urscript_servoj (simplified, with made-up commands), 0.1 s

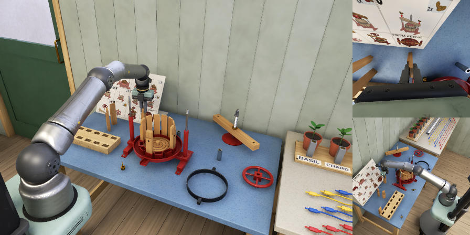R joints -6 66 -3 45 3 70 -7, 748 60 123, -1 0 -100, 19 -98 0, 9. Torso joints 504. Base. Camera -348 -600 832, 79 33 -51, 40 -92 2
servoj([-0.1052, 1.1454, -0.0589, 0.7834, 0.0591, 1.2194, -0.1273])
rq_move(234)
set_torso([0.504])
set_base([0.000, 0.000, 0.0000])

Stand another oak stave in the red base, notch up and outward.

servoj([-0.1054, 1.1205, -0.0596, 0.7817, 0.0573, 1.2448, -0.1265])
rq_move(255)
